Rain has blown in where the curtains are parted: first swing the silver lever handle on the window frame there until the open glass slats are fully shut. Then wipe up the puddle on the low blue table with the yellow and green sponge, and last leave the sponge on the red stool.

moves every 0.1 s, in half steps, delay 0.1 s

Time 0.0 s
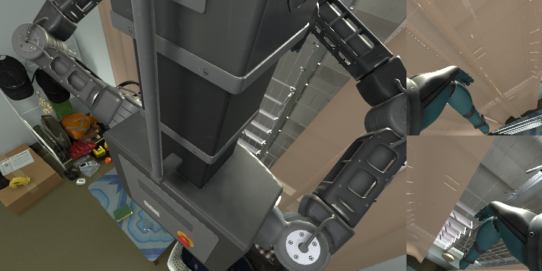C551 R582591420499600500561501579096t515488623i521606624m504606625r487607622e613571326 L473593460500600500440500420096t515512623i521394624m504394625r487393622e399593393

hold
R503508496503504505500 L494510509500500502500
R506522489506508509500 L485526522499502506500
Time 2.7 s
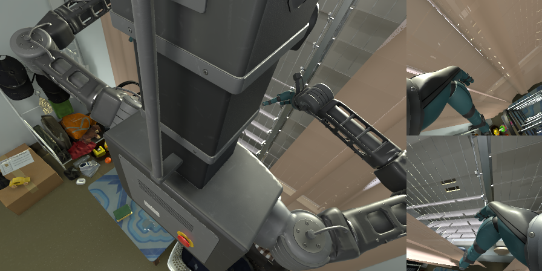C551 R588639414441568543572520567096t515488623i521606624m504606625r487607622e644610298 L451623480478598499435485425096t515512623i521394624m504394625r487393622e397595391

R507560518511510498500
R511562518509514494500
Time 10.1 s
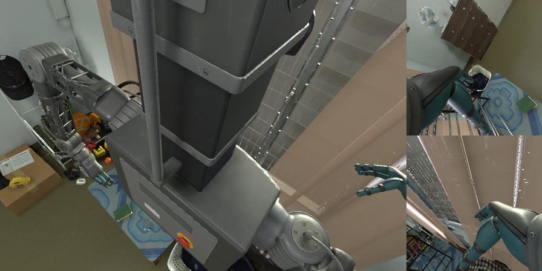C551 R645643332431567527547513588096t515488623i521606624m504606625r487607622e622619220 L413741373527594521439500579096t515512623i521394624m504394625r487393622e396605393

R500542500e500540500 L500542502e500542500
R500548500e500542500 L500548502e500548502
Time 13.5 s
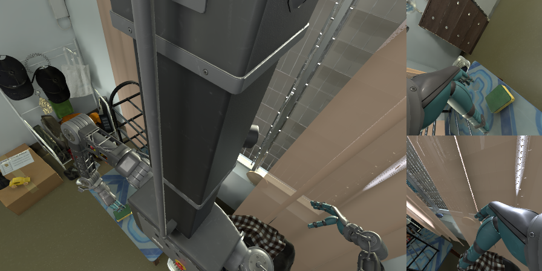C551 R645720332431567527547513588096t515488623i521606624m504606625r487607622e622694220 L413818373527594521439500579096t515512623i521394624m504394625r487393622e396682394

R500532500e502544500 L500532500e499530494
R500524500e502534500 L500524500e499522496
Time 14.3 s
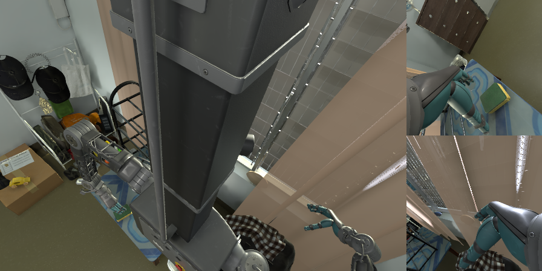C551 R645727332431567527547513588096t515488623i521606624m504606625r487607622e622703220 L413825372527594521439500579096t515512623i521394624m504394625r487393622e396690393

hold
L499508496503502495500t500496501i500505501m500505500r500505500
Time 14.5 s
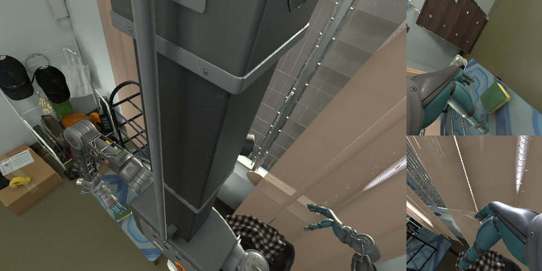C551 R645727332431567527547513588096t515488623i521606624m504606625r487607622e622703220 L413825373527594521439500579096t515512623i521394624m504394625r487393622e396690393

L497518493509502487500
L496528491514502482500t500496501i500506501m500505500r500505500e506550522
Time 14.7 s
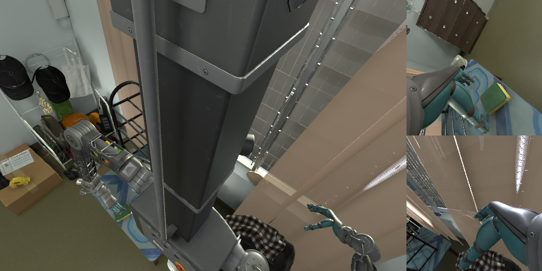C551 R645727332431567527547513588096t515488623i521606624m504606625r487607622e622703220 L413826372530593523440500580096t515510624i521398625m504397625r488396622e396691393

L496534489517502479500t500495501m500501500r500504500e512570533
L497538487519502477500t500484503i500508502m500504501
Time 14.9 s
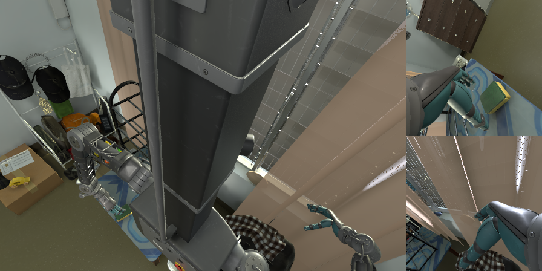C551 R645727332431567527547513588096t515488623i521606624m504606625r487607622e622703220 L413829371537589527440501580093t515508624i521401626m504399625r488399622e397696395

L496538489521502476500t500494501i500502500m500502500
Re502508500 L494538489521502476500t500487501i500507501m500505500e523594517
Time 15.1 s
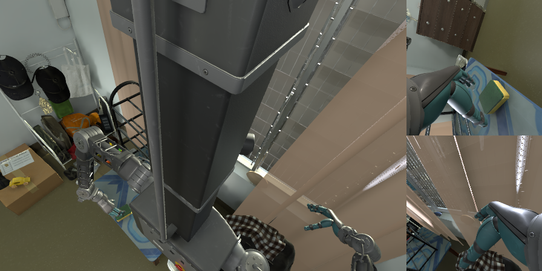C551 R645727332431567527547513588096t515488623i521606624m504606625r487607622e622702220 L413833370545583533440501580081t515499626i521405627m504401626r488401622e399704399

L496538491521502478500t501480500i500511501m500507500e518592502
L496540489519502479500t500508498i500496499m500499500e517586489
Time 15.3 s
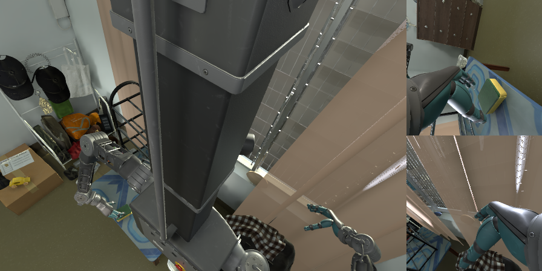C551 R645727332431567527547513588096t515488623i521606624m504606625r487607622e622703220 L413837369553576538440501580073t515494626i521408627m504403625r488401622e401715401

L499542496516502481500m500497500e513580478
L500542498514502482500e510570471
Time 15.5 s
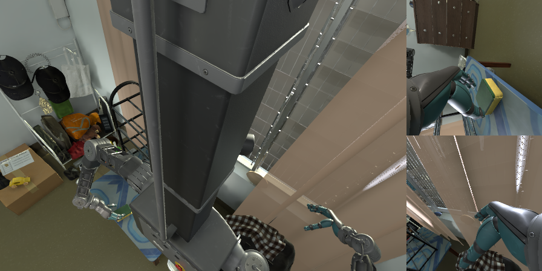C551 R645727332431567527547513588096t515488623i521606624m504606625r487607622e622703220 L413841368558569543441500580072t515493626i521408627m504404626r488401622e403724400

L502540500511502486500
L502534500510500490500
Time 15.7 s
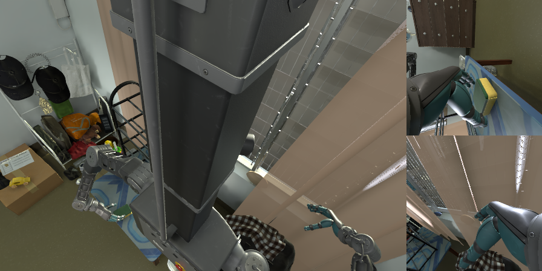C551 R645727332431567527547513588096t515488623i521606624m504606625r487607622e622703220 L413845367563563546441501581086t515504624i521402626m504402626r488401622e404732397

L502528502508500491500
L502516500
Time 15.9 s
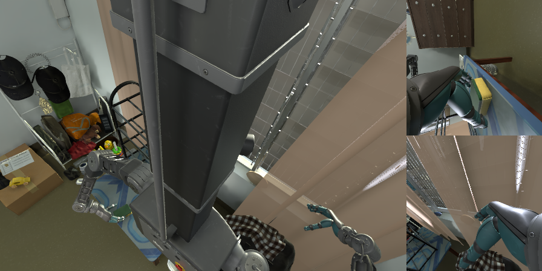C551 R645727332431567527547513588096t515488623i521606624m504606625r487607622e622703220 L414848368565559548441500581087t515504624i521402625m504402626r488401622e405738394

hold
L500500502
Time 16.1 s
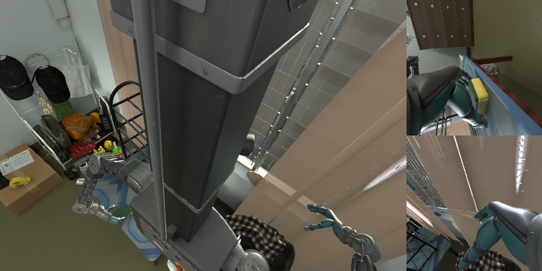C551 R645727332431567527547513588096t515488623i521606624m504606625r487607622e622703220 L414849367566558548441500581087t515505624i521402625m504402626r488401622e406742392

hold
hold
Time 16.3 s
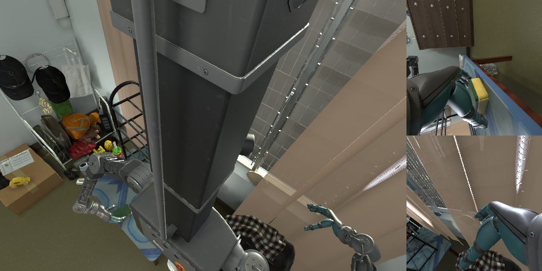C551 R645727332431567527547513588096t515488623i521606624m504606625r487607622e622703220 L414849368566558548441500581087t515505624i521402625m504402626r488401622e406742392

hold
L503502496500500498500t500487500i500512500m500511500r500512500
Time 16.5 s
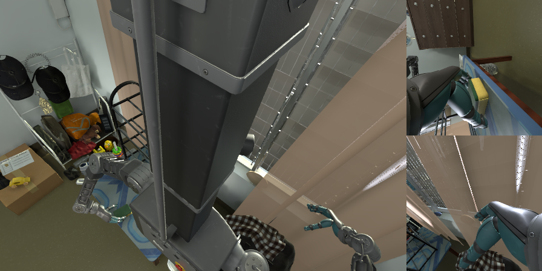C551 R645727332431567527547513588096t515488623i521606624m504606625r487607622e622703220 L414849368566558548441500581087t515505624i521402625m504402626r488401622e406741392

L503502495
Lt500488500i500511500m500511500r500512500
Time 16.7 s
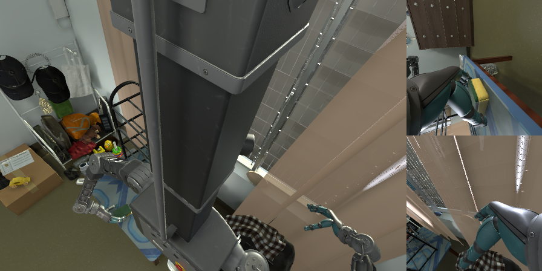C551 R645727332431567527547513588096t515488623i521606624m504606625r487607622e622703220 L414850367566557548441501581069t515495624i521412626m504410626r488411622e406742392

Lt500490500i500510500m500511500r500510500
Lt500495500i500503500m500502500r500505500
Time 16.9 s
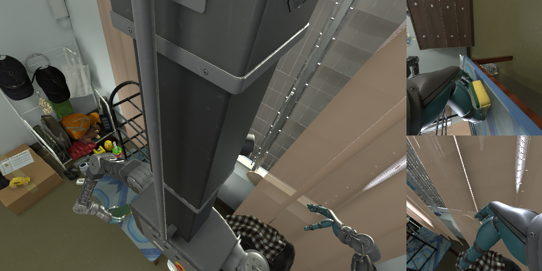C551 R645727332431567527547513588096t515488623i521606624m504606625r487607622e622703220 L415850367566557548441500581062t515492624i521414626m504414626r488415622e406742392

Lt500488499i500506499m500502499r500504500
Lt501481498i500510499m500504499r500503500
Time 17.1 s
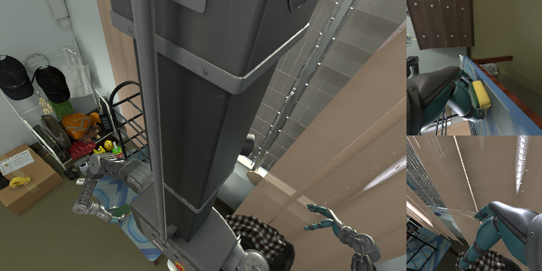C551 R645727332431567527547513588096t515488623i521606624m504606625r487607622e622703220 L414850367566557548441500581057t515488624i521417625m504416625r488419622e406742392

L500496500500498500500t501482498m500506499
L504478501t501484497i500511499m500507499r500504500
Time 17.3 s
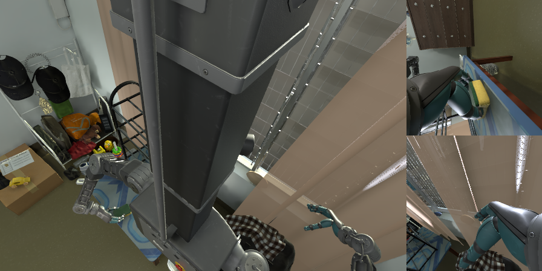C551 R645727332431567527547513588096t515488623i521606624m504606625r487607622e622703220 L414849367566557548441500581048t515482624i521420625m504418625r488421622e406742392

L512462500500498500500t501487498i500510499m500507499r500505500
L540462506500494500500t500493499i500508499m500505500r500505500
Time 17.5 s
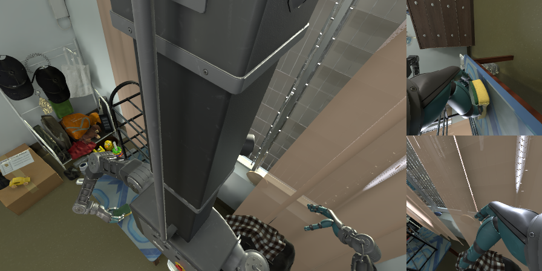C551 R645727332431567527547513588096t515488623i521606624m504606625r487607622e622703220 L416845367566557549440500580040t516477623i521423625m504422625r488424622e405737394

L569472510500490500500t500496500i500506500r500505500
L585486511500490500500t500498500i500505500
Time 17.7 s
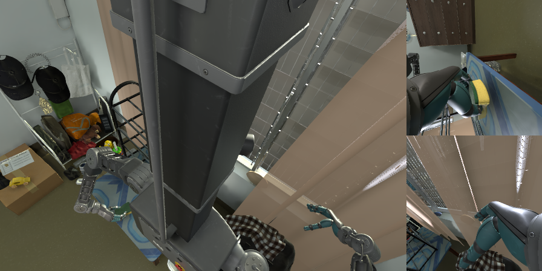C551 R644727332431567527547513588096t515488623i521606624m504606625r487607622e622703220 L422842368564557552437500578040t516478624i521423625m504423625r488427622e404732397

L585496511500490498500t500498500i499504500
L567500510500492498500t500498500r500501500
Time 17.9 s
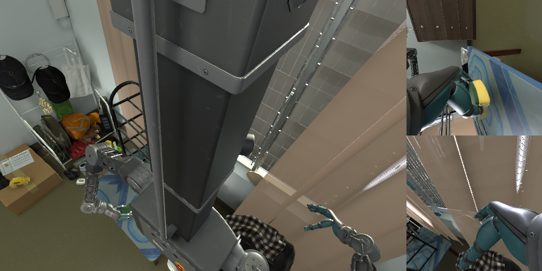C551 R645727332431567527547513588096t515488623i521606624m504606625r487607622e622703220 L430841370562557554435500576042t515480624i521423626m504423625r488429622e403730398

L546500505500494500500t500498500i500503500r500501500
L522500502m500501500
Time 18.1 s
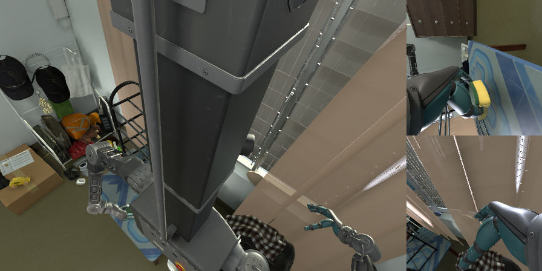C551 R645727332431567527547513588096t515488623i521606624m504606625r487607622e622703220 L436841370561557555433500574044t515482624i521423626m504423625r488429622e404729398

L506500501t500497500
hold
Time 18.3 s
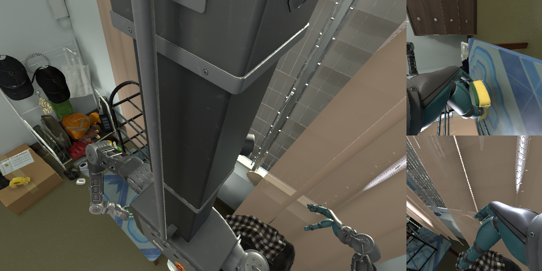C551 R645727332431567527547513588096t515488623i521606624m504606625r487607622e622703220 L438841371560557556432500573045t515483625i521422626m504423625r488430622e404729399

hold
L502502498t500496500i500503500
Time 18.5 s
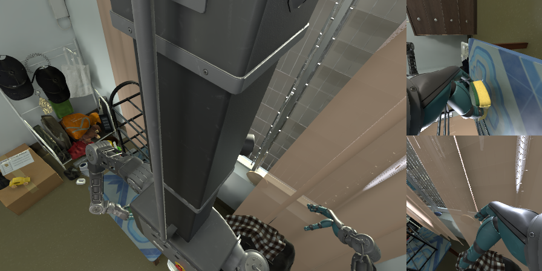C551 R645727332431567527547513588096t515488623i521606624m504606625r487607622e622703220 L438841371560557556432500573046t515484625i521422626m504423625r488430622e404729399

L514512491
L528524481t500496499
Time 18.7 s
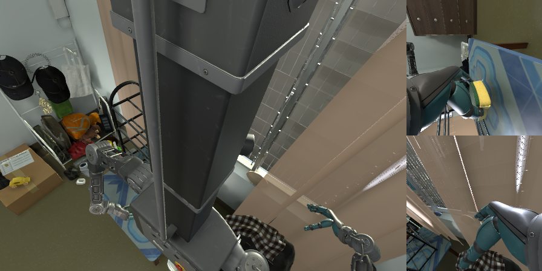C551 R645727332431567527547513588096t515488623i521606624m504606625r487607622e622703220 L438842371560557556432500574047t515485625i521422626m504423625r488430622e404729399

L538532475
L542534474498500500500e517540495
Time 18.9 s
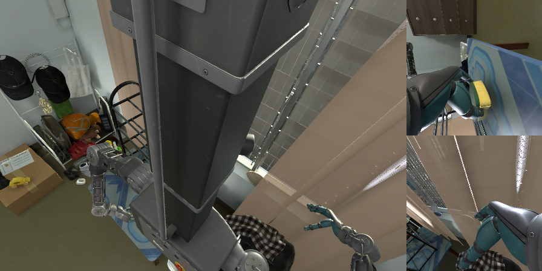C551 R645727332431567527547513588096t515488623i521606624m504606625r487607622e622703220 L442845368560557556432500574047t515485625i521422626m504423625r488430622e405732398

L544530474e517536495
L544522472e515530495
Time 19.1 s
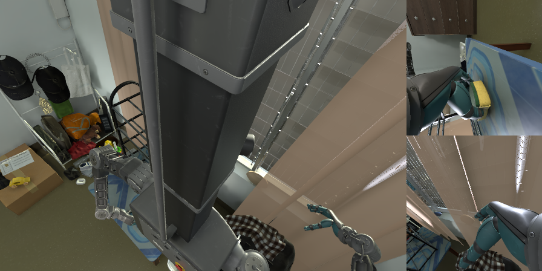C551 R645727332431567527547513588096t515488623i521606624m504606625r487607622e622703220 L448849365561557556432501573048t515485624i521422626m504423625r488430622e407738397

L544512466500500502500
L548506463
